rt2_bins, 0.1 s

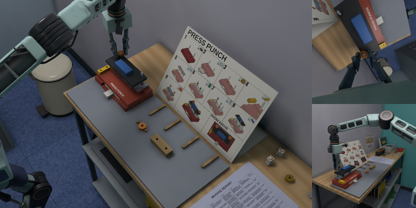R 625 209 136, 0 1 -100, -100 8 0, 29. Base. Camera 210 -821 1117, 31 56 -76, 87 -49 0

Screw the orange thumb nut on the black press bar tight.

0 128 128 128 128 128 120 210 128 128 128
